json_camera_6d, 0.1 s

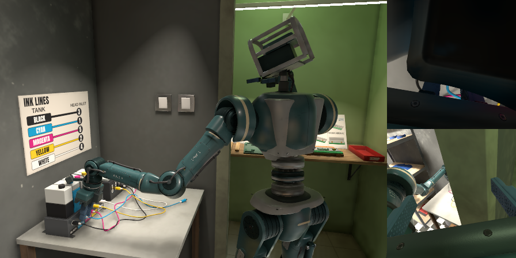R 323 -245 1367, -89 22 -41, -45 -17 88, 110. L -418 333 1025, -28 94 22, 21 -16 96, 24. Base. Camera 570, 1 -98 -18
{"right": {"position": [0.323, -0.245, 1.367], "rotation": [-0.123, -0.962, -0.245, -0.446, -0.167, 0.879], "gripper": 0.110}, "left": {"position": [-0.418, 0.333, 1.025], "rotation": [-0.937, -0.313, 0.156, 0.215, -0.165, 0.963], "gripper": 0.024}, "base": [0.000, 0.000, 0.000]}

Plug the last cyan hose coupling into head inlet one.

{"right": {"position": [0.323, -0.245, 1.367], "rotation": [-0.123, -0.962, -0.245, -0.446, -0.167, 0.879], "gripper": 0.110}, "left": {"position": [-0.405, 0.318, 1.024], "rotation": [-0.929, -0.326, 0.176, 0.236, -0.154, 0.960], "gripper": 0.024}, "base": [0.000, 0.000, 0.000]}
